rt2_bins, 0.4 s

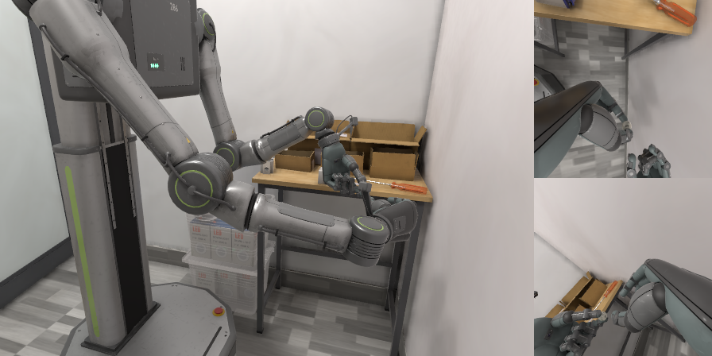R 706 44 831, -29 95 -13, 95 30 4, 19, tips 18 30 148, 18 81 149, 7 52 88, -12 48 79, -26 47 71. L 659 128 825, 65 -66 -39, 7 -46 89, 6, tips 18 -38 148, 19 -70 149, 8 -54 75, -12 -51 67, -26 -50 61. Camera 635 -775 1136, -26 91 -31, 96 28 2

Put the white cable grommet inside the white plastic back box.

0 126 134 127 128 128 128 213 128 128 128 128 128 128 128 128 128 128 128 128 128 128 128 137 124 127 122 128 132 255 128 128 128 128 128 128 128 128 128 128 128 128 128 128 128
